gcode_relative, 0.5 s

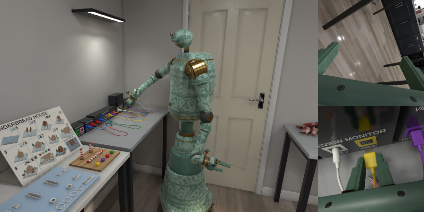R 472 -518 910, 56 -29 -77, -46 -89 0, 20. L -166 320 691, -90 31 -32, -2 69 72, 110. Base. Camera 481 1393 1437, -17 -95 -26, -98 18 1

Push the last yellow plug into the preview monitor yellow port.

T1 G91 G1 X12.1 Y-4.2 Z0.9 A0.0 B0.0 C0.0 S0.0
